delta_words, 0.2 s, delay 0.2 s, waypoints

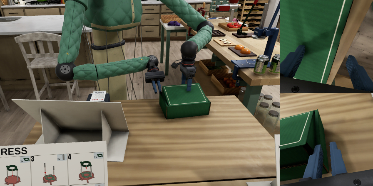R 92 574 1040, 14 50 -86, -99 1 -16, 14. L 251 549 1051, 0 100 -4, -16 4 99, 75. Base. Camera 1449, -1 49 87, 100 2 0

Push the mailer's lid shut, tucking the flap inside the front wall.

R left 14 up 20 away 8 tipaway 0 L left 2 down 24 away 6 tipaway 1 close 1 B500500500
